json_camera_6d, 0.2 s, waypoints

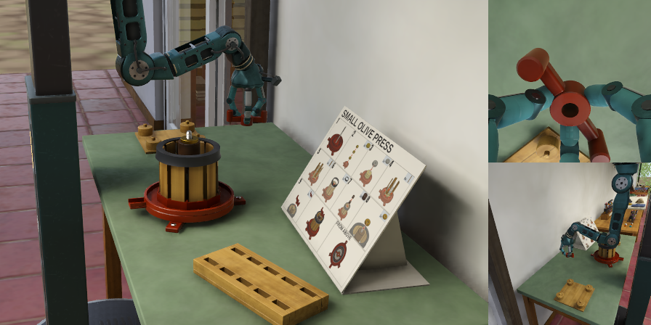R 6 -133 2031, -2 93 36, -83 18 -53, 27, tips 0 -22 152, 21 12 152, -17 10 151. Base. Camera 723, 3 -94 -35
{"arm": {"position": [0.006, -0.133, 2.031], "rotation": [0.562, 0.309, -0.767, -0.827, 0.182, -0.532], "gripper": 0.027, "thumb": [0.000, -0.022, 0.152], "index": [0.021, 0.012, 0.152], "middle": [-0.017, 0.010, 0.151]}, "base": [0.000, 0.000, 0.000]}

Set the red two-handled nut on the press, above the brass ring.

{"arm": {"position": [-0.010, -0.132, 1.979], "rotation": [0.480, 0.324, -0.815, -0.877, 0.152, -0.456], "gripper": 0.013, "thumb": [0.000, 0.011, 0.132], "index": [-0.017, -0.010, 0.123], "middle": [0.014, -0.008, 0.128]}, "base": [0.000, 0.000, 0.000]}
